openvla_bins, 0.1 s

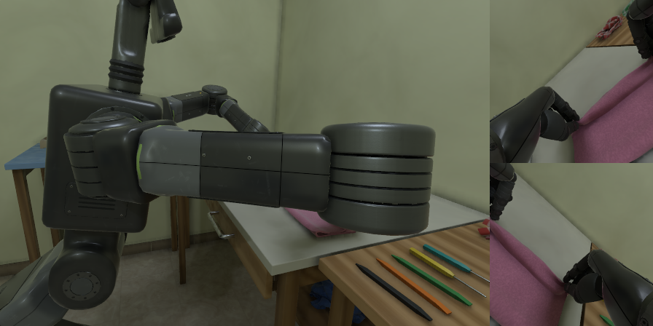R 249 127 690, 19 90 38, 84 -35 40, 0, tips 15 40 124, 23 53 126, 2 49 126, -12 47 121, -28 49 110. L 178 71 880, 23 93 30, -96 26 -9, 0, tips 14 -38 124, 22 -49 125, 4 -51 125, -12 -47 121, -28 -49 109. Base. Camera 1139, 4 -96 -26

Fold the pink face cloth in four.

127 129 128 128 128 129 0 128 128 128 128 128 128 128 128 128 128 128 128 128 128 128 128 129 128 128 128 129 0 128 128 128 128 128 128 128 128 128 128 128 128 128 128 128 128 128 128
